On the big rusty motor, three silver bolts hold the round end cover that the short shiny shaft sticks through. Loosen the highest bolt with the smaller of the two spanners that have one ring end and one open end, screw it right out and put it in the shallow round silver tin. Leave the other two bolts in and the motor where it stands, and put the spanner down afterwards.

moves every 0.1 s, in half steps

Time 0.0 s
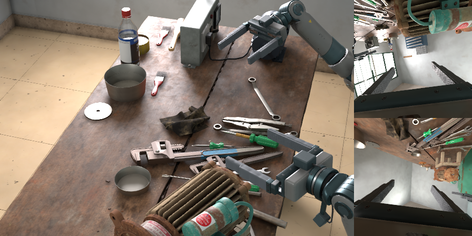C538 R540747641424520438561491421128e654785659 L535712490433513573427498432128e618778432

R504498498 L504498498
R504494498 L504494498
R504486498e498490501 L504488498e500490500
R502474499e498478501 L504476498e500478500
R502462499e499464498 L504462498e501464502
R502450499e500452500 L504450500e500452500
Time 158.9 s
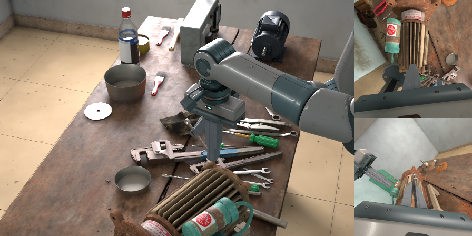C538 R506736531448518417456578544009e617762600 L516727498500600500418500557000e585662447

R525470478532496534500
R525474478532498534500
R527476477533498536500
R528478475533498536500e499500498
R528480475535496535500e498500496
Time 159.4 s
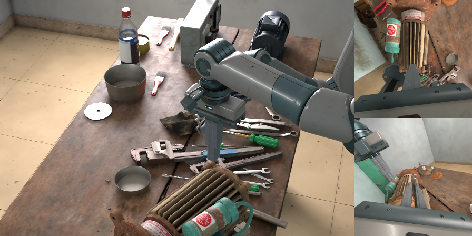C538 R511731527442524422439552560009e617762601 L516727498500600500418500557000e585662447

R530482474535496535500e500500496
R530484474535498535500e503500497
R532488473535498535500e506502498
R532490473534498533500e507502495
R532492473534498533500e508502494
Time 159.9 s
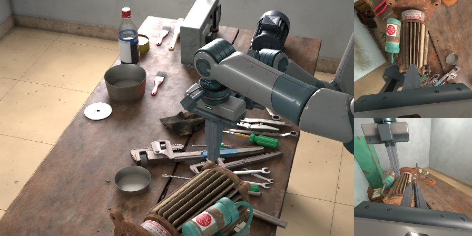C538 R516728522436527428430518569009e619762600 L516727498500600500418500557000e585662447

R532496473534498533500e513502494
R532498473535498535500e517504493
R532500473535498535500e518504492
R532504473535498535500e521504493
R532506473537498534500e524502494
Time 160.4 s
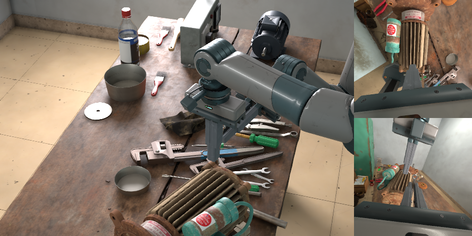C538 R521728516429527435430483570009e624763597 L516727498500600500418500557000e585662447

R530510474537498534500e526502495
R530512474537498534500e529500496
R528514475537498534500e530502498
R526516475537498534500e532502499
R527520477537498534500e533502501
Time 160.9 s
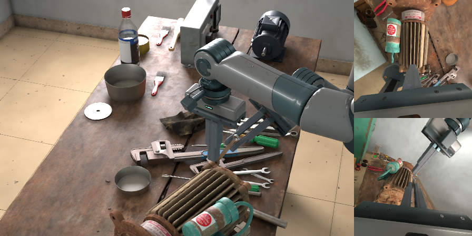C538 R526730511422523441439450561009e631763596 L516727498500600500418500557000e585662447

R525522478537498534500
R524524479537500534500
R522526481537500534500
R521528482537500534500
R520530485537500534500
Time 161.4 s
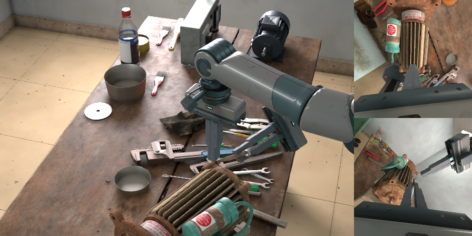C538 R531735507417517446455422545009e640763596 L516727498500600500418500557000e585662448

R518530486537500534500
R517532488537500534500
R513534490537500534500
R511534491538500536500
R510536493538500536500
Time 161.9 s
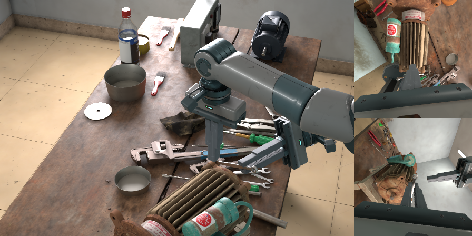C538 R534742504414508449478405523009e647762597 L516727498500600500418500557000e585662448

R507536495537500534500
R506532498533500531500
R504528498529502527500
R503522501522502521500
R501514502517502514500
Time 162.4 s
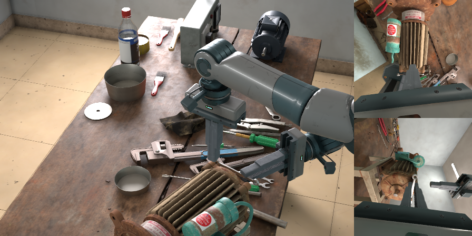C538 R534748503413501450497400504009e654761595 L516727498500600500418500557000e585662448

R501502502505502502500
R503490501494502492500
R506486498488502488500
R510486493489500490500
R517490488
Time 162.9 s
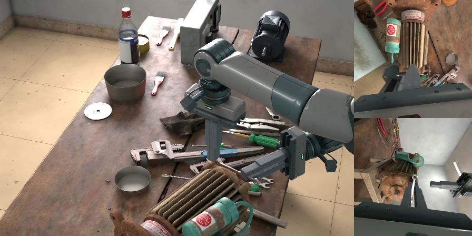C538 R535747503413503451492401507009e653761595 L516727498500600500418500557000e585662448

R520494485
R516498487
hold
hold
hold
hold
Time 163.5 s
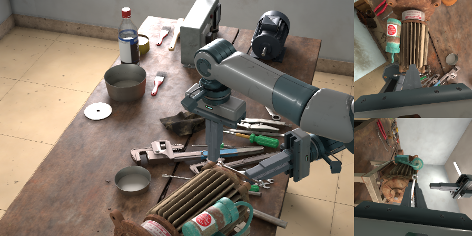C538 R537747501413503450492401508009e655761593 L516727497500600500418500557000e585662447

R509484505489500490500
R511468510476500475500
R505446517457500457500
R492432521443500444500
R472420532426500425500
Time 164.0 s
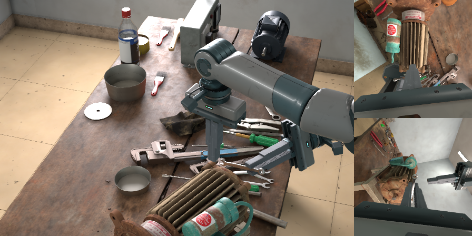C538 R537740504415510449472408528009e650762596 L516727498500600500418500557000e585662448

R456414543413500411500
R442418558406498404500
R436430567402498401500e366500497
R428454575402498401500e380494511
R425474578403500403500e401490519
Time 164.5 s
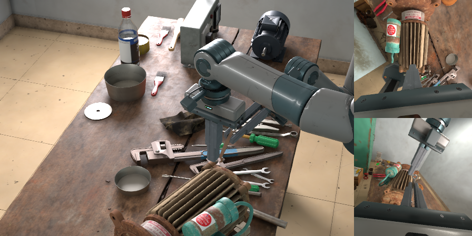C538 R524726516429527435430479568009e626763595 L516727498500600500418500557000e585662447

R422500582403500403500e428490525
R422522582402500401500e452490519
R428548575400500400500e474494505
R436568567400502400500e489500490
R450588555400502400500e502504469
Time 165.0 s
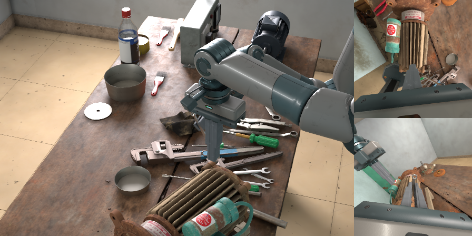C538 R507732532448519417451573548009e616762599 L516727498500600500418500557000e585662447

R461602541400502400500e508506453
R481614521399502398500e517506438
R498620505401502397500e524508431
R518618486401502397500e536508421
R533612470402502401500e544504415
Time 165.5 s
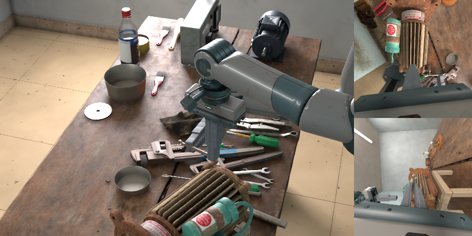C538 R502753538453494412514598486009e620763587 L516727498500600500418500557000e585662447

R543596459411502410500e549502418
R546576456424500420500e551498426
R542552460440500437500
R536532467455500452500
R522516475472500471500
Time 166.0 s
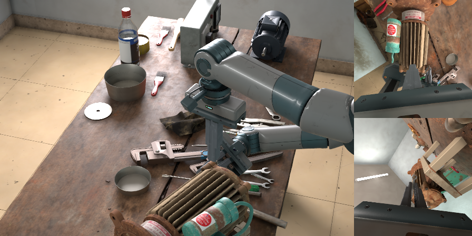C538 R511772529442476422563547438009e631763572 L516727498500600500418500557000e585662447

R508506483
R499500487
R496496491
R497496493
R500496496
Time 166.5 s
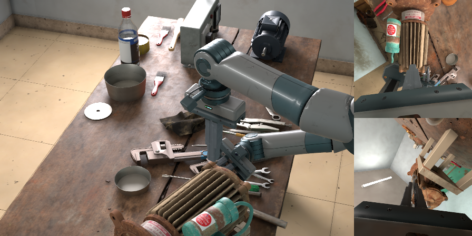C538 R511773526440475424566540436009e632763569 L516727498500600500418500557000e585662447

hold
hold
R505492496498498501500
R506488493
R508484492
R509482492
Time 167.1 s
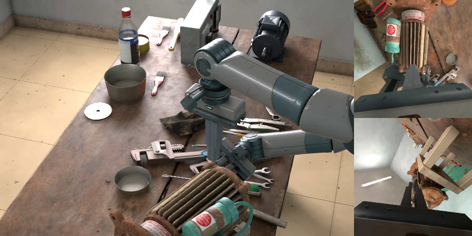C538 R512771526441474423566539436009e632763569 L516727498500600500418500557000e585662447

R509482492
R508484494e508502508
R506488498502500506500e502504519
R501488502507500510500e493504529
R496484506512500517500
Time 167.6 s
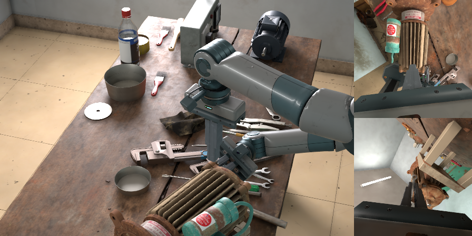C538 R512769525441475423565541436009e634763571 L516727498500600500418500557000e585662447

R493482509519498522500
R490476513525498528500
R485472515530498533500
R485468515531498537500
R485466515532498538500
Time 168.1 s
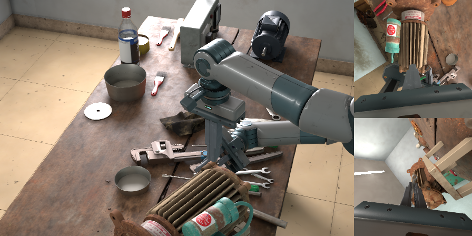C538 R509767528445479419556563446009e630764578 L516727498500600500418500557000e585662447

R487464515534500538500
R488458512535500539500
R490458511535500539500
R491456508532498538500
R493456505532498538500
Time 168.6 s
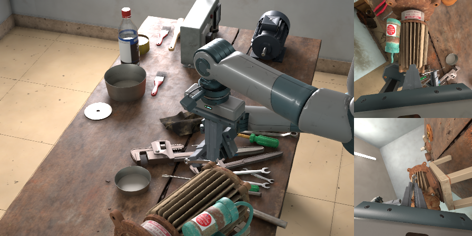C538 R505761532450487414536587466009e625764585 L516727498500600500418500557000e585662447

R495456504531498537500
R499456503531498537500
R500456500531498537500
R502456499532498538500
R503456497532498538500
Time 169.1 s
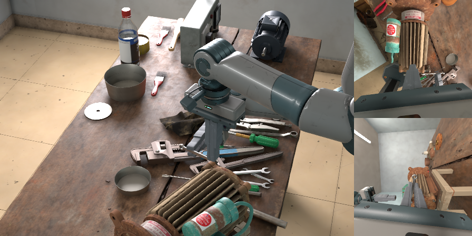C538 R503753534452497412512599489009e621763592 L516727498500600500418500557000e585662447

R507456495533498536500e479496518
R508456494533496536500
R509456492533496536500
R511458491531496537500
R514460487531498537500
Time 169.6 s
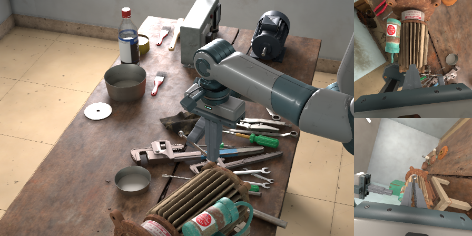C538 R503745534452507413486598515009e618762597 L516727498500600500418500557000e585662447

R516460487533498536500
R517462484533498536500
R519462483533496536500e486496513
R521464482533496536500
R522466480533496536500
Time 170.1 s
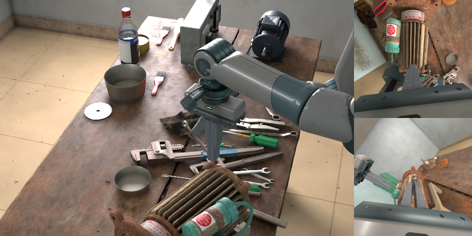C538 R505738532449515415463585538009e617762600 L516727498500600500418500557000e585662447

R524468479533496536500
R525470478532496534500
R525472478533498536500
R526474475535498535500
R528476475535498535500e497500499
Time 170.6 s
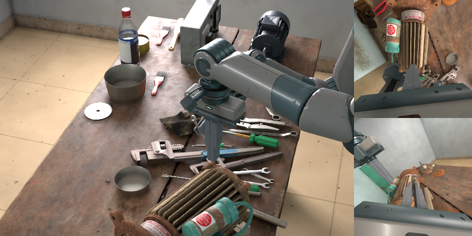C538 R509732528444522420444560556009e617761602 L516727498500600500418500557000e585662447

R528478475535496535500e498502496
R530482474532496534500e502502495
R530484474532498534500
R532486473535498535500
R532490473535498535500
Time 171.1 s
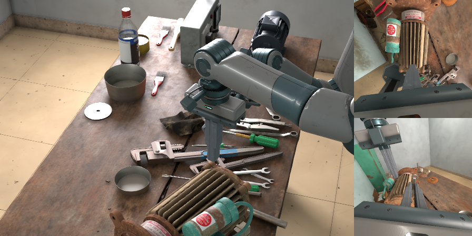C538 R514728523438527426432529568009e618762600 L516727498500600500418500557000e585662447

R531492471535498535500
R532494473535498535500
R532498473535496535500
R532500473535496535500
R532502473535498535500
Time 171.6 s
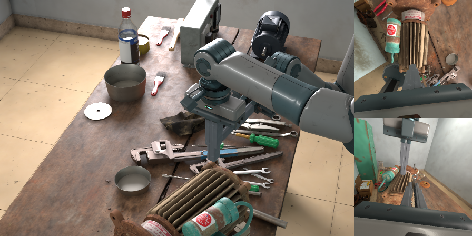C538 R520727518431527433429494570009e622762599 L516727498500600500418500557000e585662447

R530506474537498534500
R530508474537498534500e529504485
R530510474537498534500e532504488
R528514475535500535500e535504491
R529516476537500534500e533502496
